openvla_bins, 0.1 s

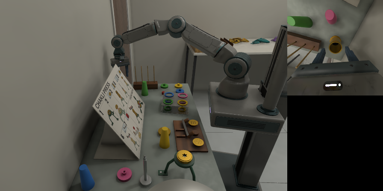R -146 -130 1208, 4 86 51, -92 22 -31, 66. Base. Camera 607, -4 -87 -50

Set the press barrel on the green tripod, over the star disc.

128 132 131 128 128 128 153 128 128 128
